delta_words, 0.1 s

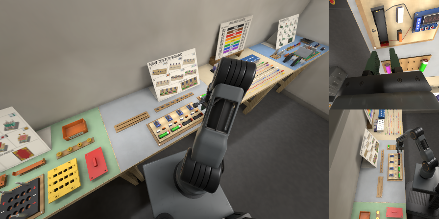R 279 676 508, 0 100 0, -51 0 86, 28. Base. Head -19 53. Camera 746, 0 80 61, 100 0 0

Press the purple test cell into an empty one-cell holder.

R right 47 up 1 away 27 tipaway 0 B500500500
